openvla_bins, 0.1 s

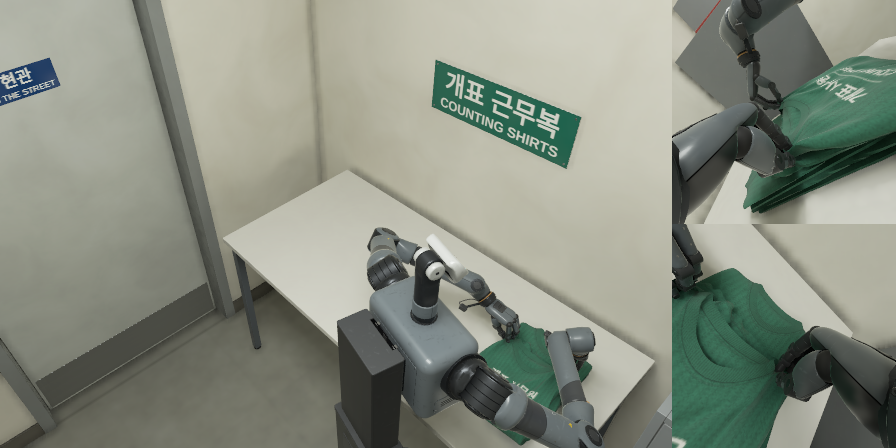R 739 478 1811, -19 88 45, 63 -24 74, 0, tips 18 44 121, 25 59 125, 6 58 124, -13 53 121. L 597 395 1939, 30 86 42, -66 -13 74, 0, tips 17 -35 124, 24 -52 125, 6 -51 125, -13 -48 121. Base. Camera 1668, -4 -75 -65

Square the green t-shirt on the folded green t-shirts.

128 128 128 128 128 128 0 128 128 128 128 128 128 128 128 128 128 128 128 128 126 126 126 129 127 0 128 128 128 128 128 128 128 128 128 128 128 128 128 128 128
